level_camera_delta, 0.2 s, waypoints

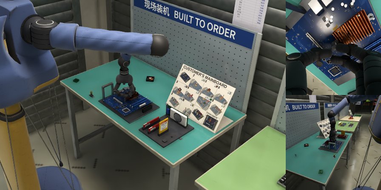R -116 1253 1923, -1 100 1, 100 1 1, 0, tips 0 -14 158, 15 14 160, -15 3 156. Base. Camera 1309, 0 54 84, 100 -1 0

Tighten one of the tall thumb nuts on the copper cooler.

R499500500500522500499t500518488i500483490m500493495 B500500500
